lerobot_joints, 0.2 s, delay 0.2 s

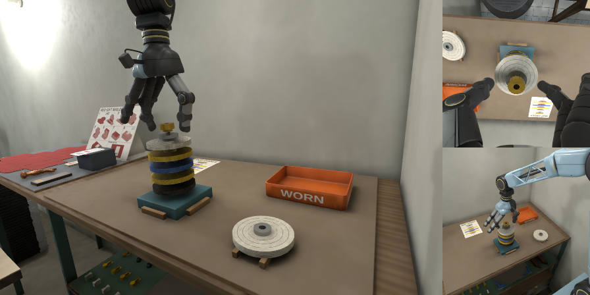R joints 5 15 19 108 -6 58 -73, 632 110 223, 0 0 -100, 2 100 0, 90, tips 0 -58 176, 30 124 157, 0 55 178, -30 125 157. Torso joints 478. Base. Camera 230 -311 278, 81 54 -22, 54 -84 -7
{"j1.pos": 5.4, "j2.pos": 15.4, "j3.pos": 19.1, "j4.pos": 107.7, "j5.pos": -5.7, "j6.pos": 57.6, "j7.pos": -73.0, "grip.pos": 59, "thumb_x.pos": 0.0, "thumb_y.pos": -57.8, "thumb_z.pos": 176.0, "index_x.pos": 30.3, "index_y.pos": 124.4, "index_z.pos": 157.1, "middle_x.pos": 0.0, "middle_y.pos": 55.3, "middle_z.pos": 177.9, "ring_x.pos": -30.3, "ring_y.pos": 124.6, "ring_z.pos": 157.0, "t1.pos": 478.4, "forward.pos": 0.0, "left.pos": 0.0, "turn_left.pos": 0.0}

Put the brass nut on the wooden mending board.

{"j1.pos": 5.4, "j2.pos": 15.2, "j3.pos": 19.1, "j4.pos": 107.5, "j5.pos": -5.7, "j6.pos": 58.0, "j7.pos": -73.0, "grip.pos": 52, "thumb_x.pos": 0.0, "thumb_y.pos": -51.2, "thumb_z.pos": 176.0, "index_x.pos": 30.3, "index_y.pos": 124.9, "index_z.pos": 156.4, "middle_x.pos": 0.0, "middle_y.pos": 47.7, "middle_z.pos": 177.9, "ring_x.pos": -30.3, "ring_y.pos": 124.8, "ring_z.pos": 157.4, "t1.pos": 478.4, "forward.pos": -0.2, "left.pos": 0.0, "turn_left.pos": 0.0}
